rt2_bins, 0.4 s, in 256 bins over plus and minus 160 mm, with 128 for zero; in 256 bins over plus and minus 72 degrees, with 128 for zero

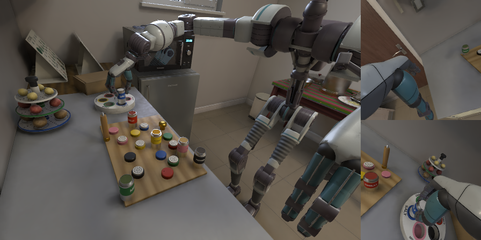R 717 -522 923, 0 0 -100, 100 -8 0, 32, tips 22 33 153, 29 85 155, 6 84 153. L 721 318 1079, 0 0 -100, -100 0 0, 119, tips 22 14 152, 30 -130 154, 6 -130 154. Base. Camera 1030 312 1311, -56 -63 -53, -78 61 10

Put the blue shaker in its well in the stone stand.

0 130 127 125 128 128 128 218 128 128 128 128 128 128 128 128 128 128 128 128 128 128 128 0 128 128 128 128 128 128 128 128 128 128 128 128
